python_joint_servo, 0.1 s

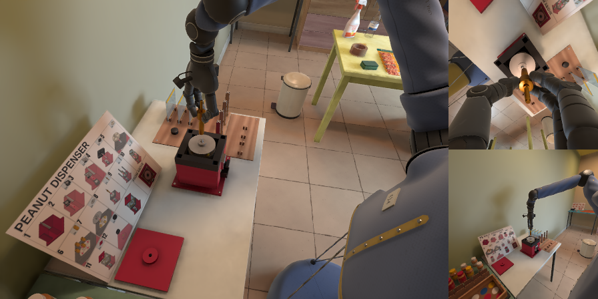R joints 141 19 -124 105 -65 40 -164, 716 -58 292, 3 -2 -100, 90 -44 4, 16, tips 0 -18 176, 15 21 177, -15 21 178. Torso joints 496. Base. Camera 402 451 788, 28 -61 -74, -89 -46 5
arm.servo_j([2.457, 0.335, -2.168, 1.829, -1.139, 0.695, -2.860])
arm.gripper.move(0.016)
arm.move_thumb(0.000, -0.018, 0.176)
arm.move_index(0.015, 0.021, 0.177)
arm.move_middle(-0.015, 0.021, 0.178)
torso.move(0.496)
base.move(0.000, 0.000, 0.000)

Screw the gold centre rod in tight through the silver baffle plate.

arm.servo_j([2.439, 0.339, -2.162, 1.845, -1.128, 0.675, -2.840])
arm.gripper.move(0.002)
arm.move_thumb(0.000, -0.005, 0.171)
arm.move_index(0.015, 0.010, 0.174)
arm.move_middle(-0.015, 0.009, 0.173)
